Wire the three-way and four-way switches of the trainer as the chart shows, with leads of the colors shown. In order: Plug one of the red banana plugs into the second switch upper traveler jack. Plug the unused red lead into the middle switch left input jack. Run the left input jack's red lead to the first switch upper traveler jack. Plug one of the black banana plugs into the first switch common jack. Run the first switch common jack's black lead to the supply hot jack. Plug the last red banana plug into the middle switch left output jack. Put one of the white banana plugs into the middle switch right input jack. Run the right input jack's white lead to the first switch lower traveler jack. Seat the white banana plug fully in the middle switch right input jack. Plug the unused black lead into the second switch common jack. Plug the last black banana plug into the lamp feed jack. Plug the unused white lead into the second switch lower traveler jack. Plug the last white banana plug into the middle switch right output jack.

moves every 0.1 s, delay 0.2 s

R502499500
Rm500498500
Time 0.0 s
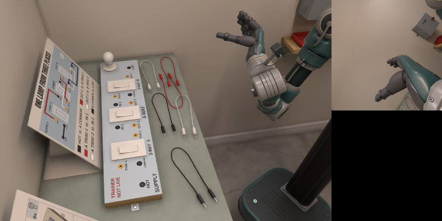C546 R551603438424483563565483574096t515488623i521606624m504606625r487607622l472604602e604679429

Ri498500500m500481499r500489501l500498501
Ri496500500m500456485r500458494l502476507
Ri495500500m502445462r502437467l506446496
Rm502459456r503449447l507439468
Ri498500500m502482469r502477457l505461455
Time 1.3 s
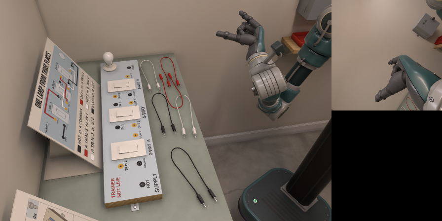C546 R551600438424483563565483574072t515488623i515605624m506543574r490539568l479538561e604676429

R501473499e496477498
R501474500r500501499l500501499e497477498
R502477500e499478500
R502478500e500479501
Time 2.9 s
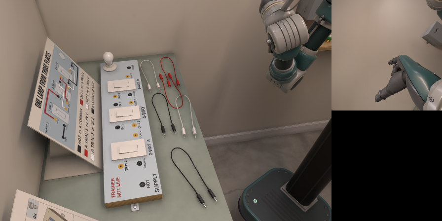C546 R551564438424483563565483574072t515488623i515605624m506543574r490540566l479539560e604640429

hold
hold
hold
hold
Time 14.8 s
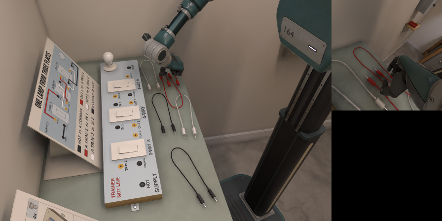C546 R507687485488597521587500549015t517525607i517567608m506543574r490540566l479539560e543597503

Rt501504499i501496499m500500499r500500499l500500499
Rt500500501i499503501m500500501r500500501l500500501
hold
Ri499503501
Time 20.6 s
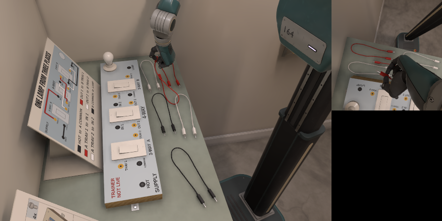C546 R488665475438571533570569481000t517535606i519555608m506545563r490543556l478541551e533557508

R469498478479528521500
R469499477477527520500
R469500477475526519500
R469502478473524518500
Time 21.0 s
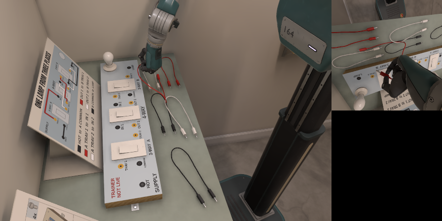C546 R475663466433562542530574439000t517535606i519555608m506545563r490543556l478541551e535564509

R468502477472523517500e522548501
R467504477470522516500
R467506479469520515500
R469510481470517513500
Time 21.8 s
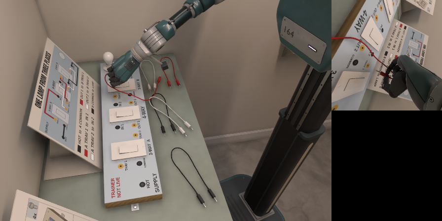C546 R449670451432566532460504408000t517535606i519555608m506545563r490543556l478541551e553607500

Rt501505498i501494497
Ri501495497
Rm500500501
hold
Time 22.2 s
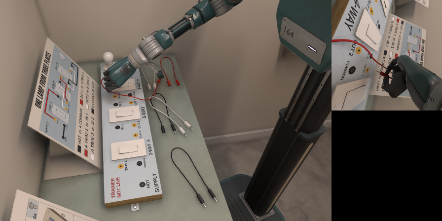C546 R447673450432566531459500409000t518535606i519555609m506545562r490543556l478541551e553610498

Rl501500501
hold
hold
hold
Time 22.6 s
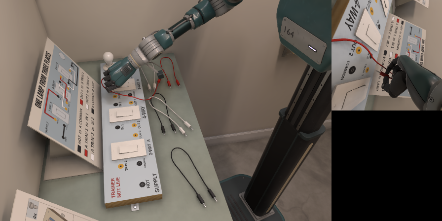C546 R447673450432566531459500409000t518535607i519555609m506545563r490543556l478541551e553610498

hold
R498505501
R496511503
R495515503
R497515501
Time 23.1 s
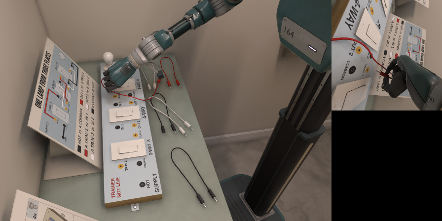C546 R446674450431566531459500409000t518535607i519555609m506545563r490543556l478541551e553611497

R499511500
R501507500
R501503500
hold
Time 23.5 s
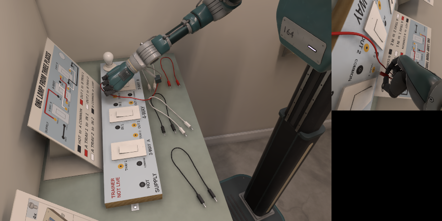C546 R445680451432566531459500409000t518535607i519555609m506545563r490543556l478541551e552613494

hold
R503501499t501506497i501494496
R504501499t501507497i501493496
R505502499t501508496i501492495
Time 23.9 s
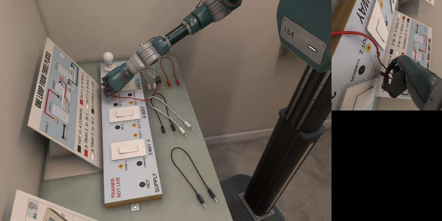C546 R445681451431566531459500409000t518535606i519555609m506545563r490543556l478541551e552614494

R505503499t501509496i501491495m500500499
R505503499t501510495i501490494l500500499
R504501499500499501500t501509496i501491495
R505499499501499503500t501506497i501494496
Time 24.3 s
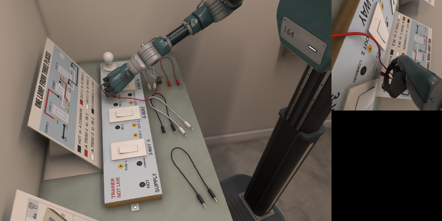C546 R446682451432566531459500409000t517535606i519555609m506545563r490543556l478541551e553614494

R507497498502500505500t501505498i501494497
R509497495504500509500t501506497i501493496
R508497493505500514500t501506498i501494497
R508498493506500517500
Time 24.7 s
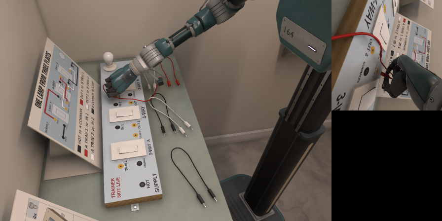C546 R448681451428562532459500409000t517535606i518555609m506545563r490543556l478541551e559619491

R507499494507500517500t501507497i501493496
R505500496505501511500t502508496i502492495
Rt502509495i502491494
Rt502510495i502490494
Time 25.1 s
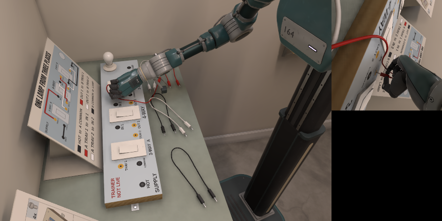C546 R450680450417542537459499409001t516534607i518555609m506545562r490543556l478541551e572631477

Rt502511494i502489493
hold
hold
hold
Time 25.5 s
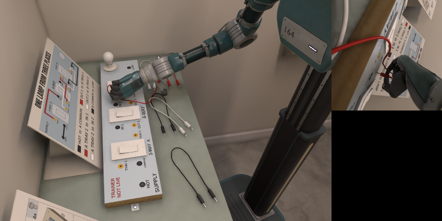C546 R450680450417541538459500409000t516535607i518555609m506545562r490543556l478541551e572632477

R498493501497500495500
R495487503495499489500
R493488505494500486500
R493493506494500485500t502508497i502492495
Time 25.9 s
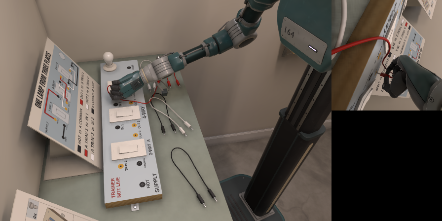C546 R450679450419545536459499409000t517535606i519555609m506545562r490543556l478541551e568626484

R494495505494500485500t501506497
R494494505495500487500t501506498i501494496
R497496504497500492500t501507497i500493495
Rt501506498i500494496
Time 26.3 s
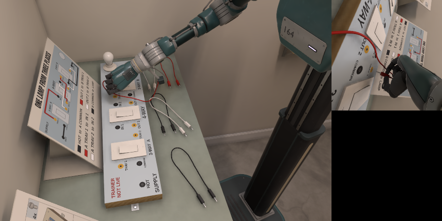C546 R447676451430564531459499409000t517535606i520555609m506545562r490543556l478541551e553611497

R502499499499500499500t501505498
Rm500500501l500500501
hold
hold
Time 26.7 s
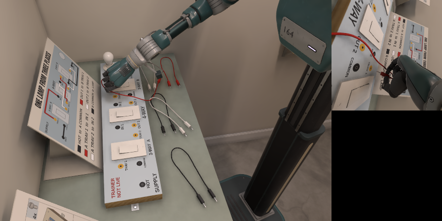C546 R446676452433568529459499409000t517535606i518555609m506545563r490543556l478541551e551608498

hold
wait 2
R500503498500500497500
R499507498500499495500
R499508500500499495500
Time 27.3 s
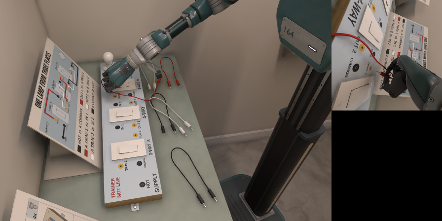C546 R446676451434570529459500409000t517535606i518555609m506545563r490543556l478541551e549608498

R500508500500500496500
R501507499
R502505499
R502503499
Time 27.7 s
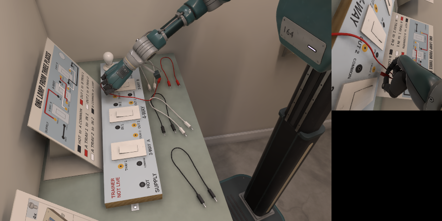C546 R445680451438573529459502409000t517535606i518555609m506545563r490543556l478541551e545605498

hold
hold
hold
R503500499
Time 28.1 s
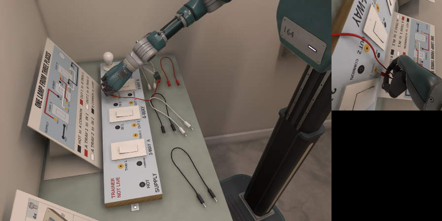C546 R445681451438573529460502409000t517535606i518555609m506545563r490543556l478541551e545606498

R504501498
R504502498
R504502499t501506497i501493496l501500500
R504501500
R504501499
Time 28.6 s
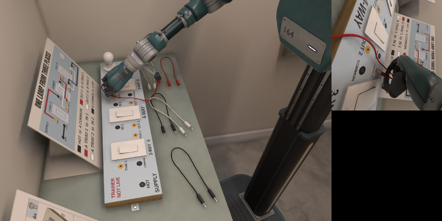C546 R446682451438573529460502409000t517535606i518555609m506545563r490543556l478541551e546607498

R506500498501500502500t501507497m500500499
R508498497502499506500t501508497i502492495
R509497494505499513500t501509496i502491494
R508497493508500520500i502490494
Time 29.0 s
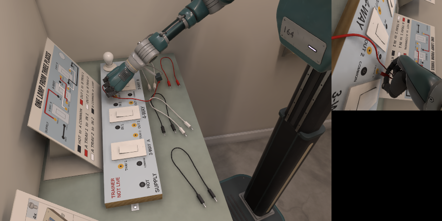C546 R447682451437572529460502409000t517535606i518556609m506545563r490543556l478542551e549609497

R508499493509501524500t502511494i502489493
R507499493509500523500
R505501495506500514500
hold
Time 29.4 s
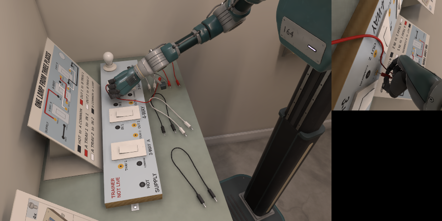C546 R450681450420549536459501409000t516535607i518555609m506545562r490543556l478542551e569629481

Rt502509496i502490494
Rt502510495
Ri503489493
hold
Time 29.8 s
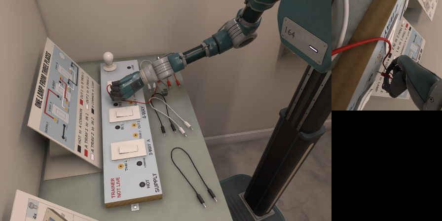C546 R450681449417541537459501409000t517535606i518555609m506545562r490543556l478542551e572631477

hold
hold
R499501500
R498501500t502516491i503484489m500500501
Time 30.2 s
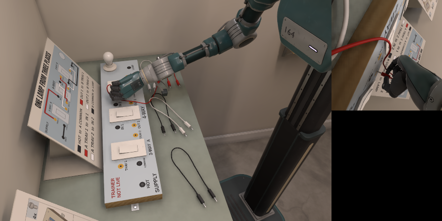C546 R450681449417541537459501409000t517535606i518555609m506545562r490543556l478542551e572631477

R499503500t504521486i505479484
R500505500t504522486
R502506500
R504507500
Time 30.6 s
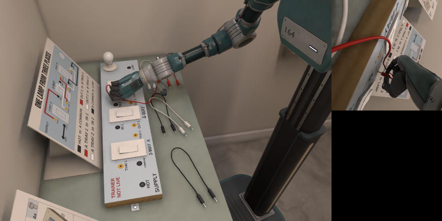C546 R450681449417541537459501409000t517536606i519555609m506545563r490543556l478542551e571631477

hold
R503506500
R503506500501501500500
hold
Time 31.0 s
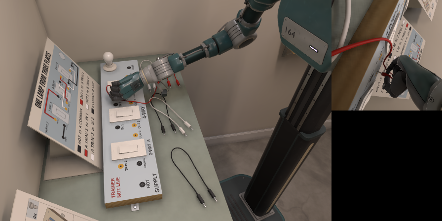C546 R450681449416540537460500409000t516536606i518556609m506545563r490543556l478542551e572632477

hold
R502506501500500499500
hold
hold
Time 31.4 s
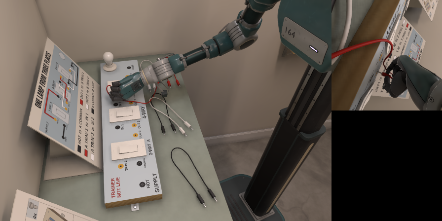C546 R450681449416539538459501409000t515536606i518556609m506545563r490543556l478542551e572632476

R504503500
R505502501
R505504501
R505506500
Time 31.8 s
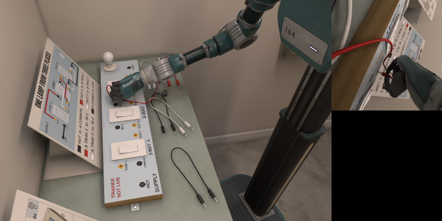C546 R451681449416540538459501409000t516536606i518556609m506545563r490543556l478542551e573632477

R505508500
R504509500
R501508500
R500508501
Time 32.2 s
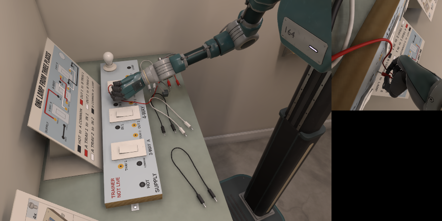C546 R451681449416539537459500409000t516536606i518556610m506545563r490543556l478542551e573632476

R500508501
hold
hold
hold
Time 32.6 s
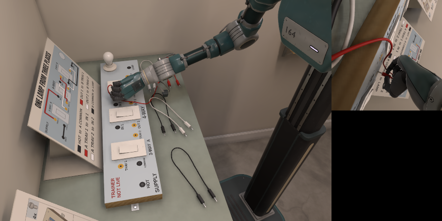C546 R451681449416540537459500409000t515536606i518556609m506545563r490543556l478542551e573632476

R500504501
R498502501
R496504501
R496506500
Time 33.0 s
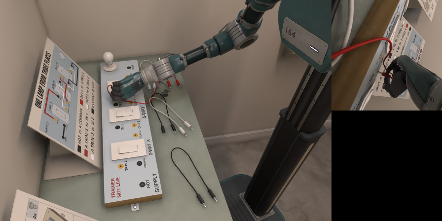C546 R451681449416540538459501409000t516536606i518556609m506545563r490543556l478542551e572632477

R498507500
R500507500
R503507500
R506506500
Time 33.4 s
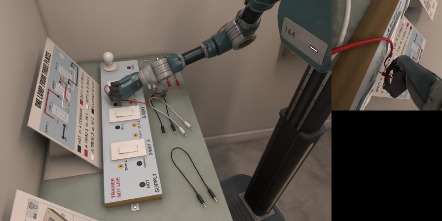C546 R449681449416540537459500409000t515536606i518556609m506545563r490543556l478542551e571632476

hold
R504507501
R503507501
hold
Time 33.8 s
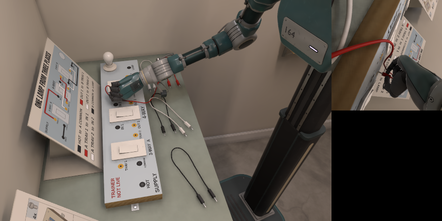C546 R450681449416540537459500409000t515537606i518556609m506545563r490543556l478542551e572632476

hold
hold
R503504501
R504501501
R502503501
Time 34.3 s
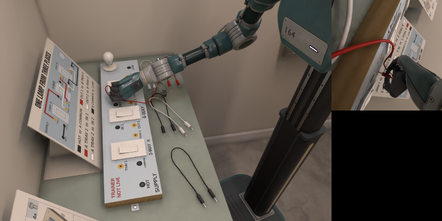C546 R450681449416540537459500409000t515537606i518556609m506545563r490543556l478542551e572632476

R500505500
R502507500
R505507500
hold
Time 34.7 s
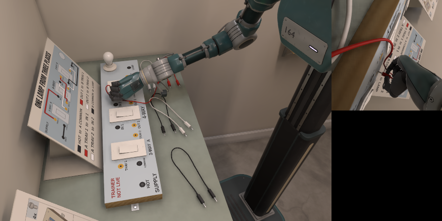C546 R450681449416540538459500409000t515536606i518556609m506545563r490543556l478542551e572632476

R502507501
hold
hold
hold
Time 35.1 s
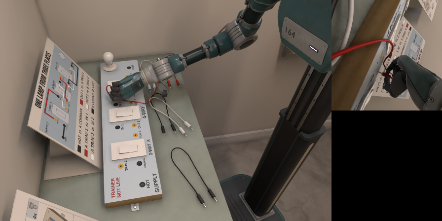C546 R450681449416540537459500409000t515536606i518556609m506545563r490543556l478542551e572632476

R498498503497501493500t505519488i505480486m500501499
R495491505494501486500t504516490i504482488
R493487506493501484500t503515491i503484489
R493487505493501484500t502514492i503485490
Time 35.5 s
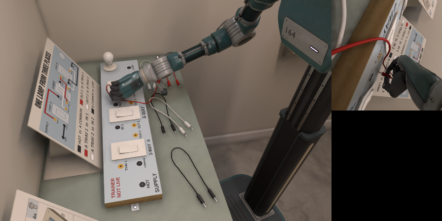C546 R449680450421549536458500409000t517536607i518555609m506545563r490543556l478542551e567626484

R494489503493501484500t502512494i502487492
R494490504493502485500t502509495i502489493l500500499
R497493504496501491500t501510495
Rt501509495i501490494
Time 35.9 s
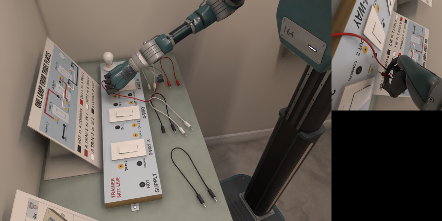C546 R446676451434569531457500410000t517536607i519555609m506546562r490543556l478541551e551609498

R503500499499500499500t501506497i502493496
R502499499
Ri501493496l501500501
Rm500499501
